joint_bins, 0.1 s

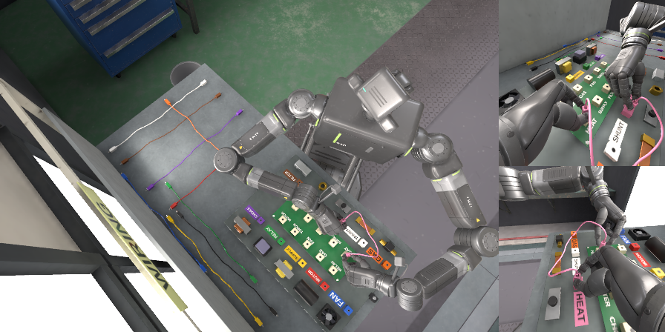R joints 71 36 -74 127 65 -52 58, 343 60 59, -38 46 -80, 74 67 3, 1, tips 17 35 124, 19 57 126, 7 45 62, -10 43 56, -22 42 51. L joints 75 49 -66 93 120 -70 -13, 456 117 66, -52 -32 -79, -51 86 -1, 1, tips 18 -36 124, 16 -58 126, 7 -45 63, -10 -43 56, -22 -42 51. Torso joints 193. Base. Camera 629 -180 1169, -31 -13 -94, -38 93 -1

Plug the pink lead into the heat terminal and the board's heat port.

134 126 125 122 144 131 112 0 128 128 128 128 128 128 128 128 128 128 128 128 128 128 128 131 123 128 122 130 119 121 0 128 128 128 128 128 128 128 128 128 128 128 128 128 128 128 127 128 128 128
